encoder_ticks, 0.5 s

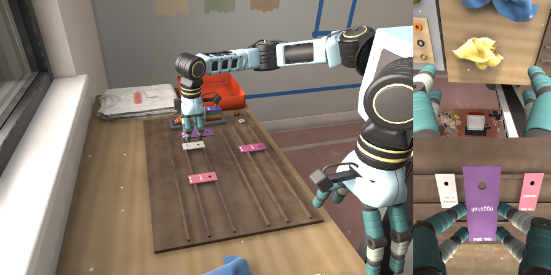R joints 67 48 -61 80 72 -97 -61, 550 -308 923, 1 0 -100, 3 100 0, 35, tips 19 -25 131, 19 26 131, -19 26 131, -19 -25 131. L joints 98 64 -78 114 -79 106 -38, 418 260 1071, 0 0 -100, 0 -100 0, 112, tips 19 66 131, 19 -66 131, -19 -66 131, -19 66 131. Torso joints 690. Base. Camera 704 509 1434, -20 -82 -54, -97 25 -1
2810,2590,1350,2955,2870,943,1351,35,19,-25,131,19,26,131,-19,26,131,-19,-25,131,3167,2777,1155,3342,1153,3251,1611,112,19,66,131,19,-66,131,-19,-66,131,-19,66,131,690,0,0,2048

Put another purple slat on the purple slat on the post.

2763,2800,1395,2996,2941,958,1198,21,19,-18,129,19,14,128,-19,14,128,-19,-13,127,3167,2776,1155,3341,1153,3252,1611,112,19,66,131,19,-66,131,-19,-66,131,-19,66,131,690,0,0,2048
